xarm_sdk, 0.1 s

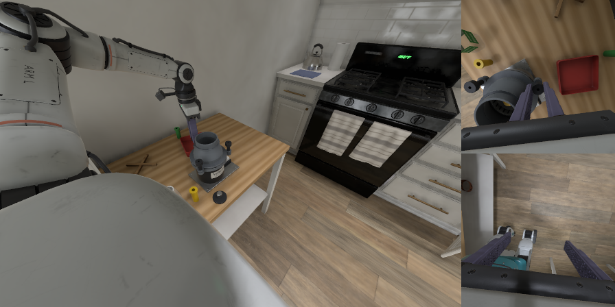R 313 -203 355, 0 0 -100, 0 -100 0, 128. L 403 553 171, 0 0 -100, 32 95 0, 26. Base. Head 45 42. Camera 129 59 565, 53 52 -67, 71 -71 0
right.set_servo_cartesian([312.5, -202.5, 354.9, -180.0, 0.0, 0.0])
right.set_gripper_position(850)
left.set_servo_cartesian([402.5, 552.6, 170.8, 179.7, 0.0, 161.2])
left.set_gripper_position(172)
base.move(0.0, 0.0, 0.0)
head.move(44.9, 41.9)

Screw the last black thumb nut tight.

left.set_servo_cartesian([402.5, 552.7, 170.7, 179.7, 0.0, 159.7])
left.set_gripper_position(0)
base.move(-0.1, 0.0, 0.0)
